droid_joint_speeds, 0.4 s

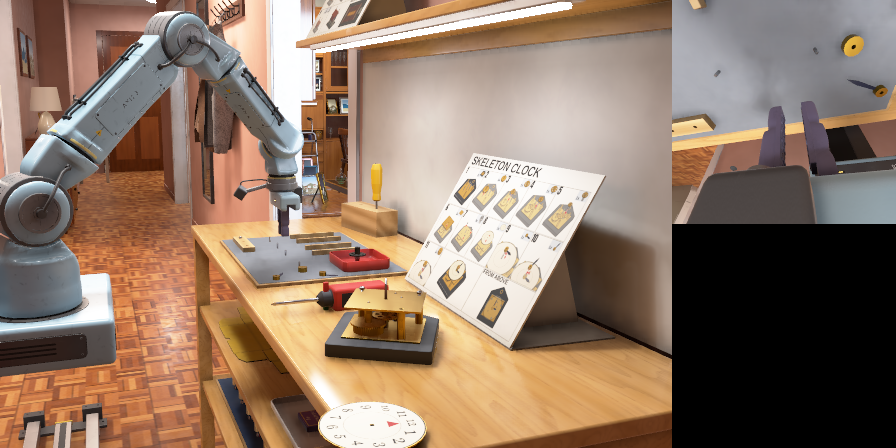R joints -20 39 5 97 -18 51 15, 556 215 89, 1 0 -100, -1 -100 0, 16. Torso joints 504. Base. Camera 171 -1254 387, 32 93 -19, 94 -33 0

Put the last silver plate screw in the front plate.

[-0.49, 0.21, -0.03, -0.38, -0.04, 0.20, 0.37, 0.78, 0.000, 0.000, 0.000, 0.000]
